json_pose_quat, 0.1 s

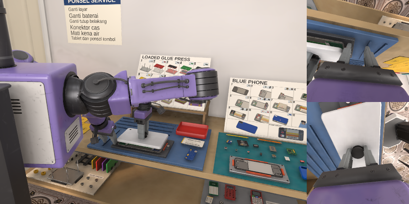R 393 -338 68, 0 0 -100, -95 31 0, 36. L 386 -188 39, 48 -16 -86, 30 95 -1, 40. Camera -515 -399 527, 95 2 -32, 2 -100 1
{"right": {"position": [0.393, -0.338, 0.068], "rotation": [0.002, -0.589, 0.808, 0.001], "gripper": 0.036}, "left": {"position": [0.386, -0.188, 0.039], "rotation": [0.260, 0.145, 0.954, -0.047], "gripper": 0.040}}

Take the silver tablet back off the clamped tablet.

{"right": {"position": [0.395, -0.339, 0.068], "rotation": [0.002, -0.590, 0.807, 0.002], "gripper": 0.001}, "left": {"position": [0.387, -0.188, 0.030], "rotation": [0.256, 0.148, 0.955, -0.038]}}
